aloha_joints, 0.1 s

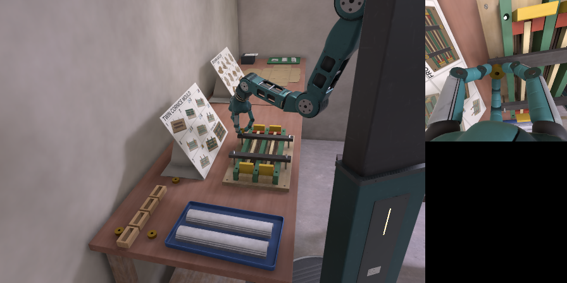R joints -33 13 91 -9 -65 -167, 458 227 98, 0 -1 -100, -94 -35 0, 21, tips 0 -18 151, 18 10 151, -16 9 151. Torso joints 829. Base. Camera -705 604 701, 86 -18 -47, -24 -97 -8
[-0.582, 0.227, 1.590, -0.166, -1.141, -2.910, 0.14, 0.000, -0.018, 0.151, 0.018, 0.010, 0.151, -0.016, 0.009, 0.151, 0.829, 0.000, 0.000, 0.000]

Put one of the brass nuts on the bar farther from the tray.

[-0.582, 0.227, 1.586, -0.166, -1.137, -2.909, 0.05, 0.001, 0.007, 0.136, -0.017, -0.010, 0.123, 0.017, -0.006, 0.128, 0.829, 0.000, 0.000, 0.000]
